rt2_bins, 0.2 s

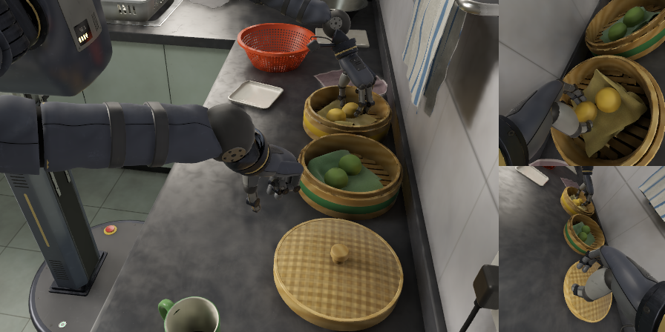R 529 -289 152, 0 0 -100, 58 82 0, 33, tips 15 23 124, 24 70 125, 7 71 125, -10 40 66, -21 39 60. L 722 208 48, 0 0 -100, -71 71 0, 41, tips 15 -18 124, 24 -74 125, 6 -74 125, -10 -41 61, -21 -40 55. Base. Camera 562 -817 648, -9 77 -63, 99 12 0

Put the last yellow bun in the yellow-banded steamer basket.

0 137 134 126 126 120 138 168 128 128 128 128 128 128 128 128 128 128 128 128 128 128 128 128 128 136 128 128 128 126 128 131 128 128 125 128 128 125 128 128 128 128 128 128 128 128 128 128
